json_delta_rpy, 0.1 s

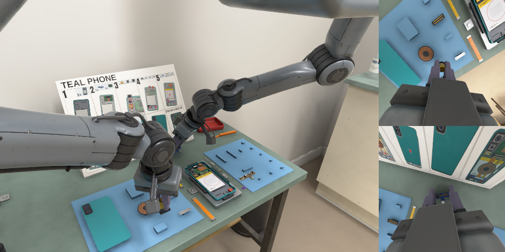R 420 -29 38, 44 23 -87, 45 -90 -1, 35. L 191 152 57, 18 -18 -97, -71 -70 0, 14. Base. Camera -221 378 521, 71 -52 -47, -57 -82 4

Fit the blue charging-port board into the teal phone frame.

{"right": {"position": {"x": -18.0, "y": -0.3, "z": 5.7}, "rotation": {"roll": 0.0, "pitch": 0.0, "yaw": -1.9}, "grip": 0.31}, "left": {"grip": 0.00}}
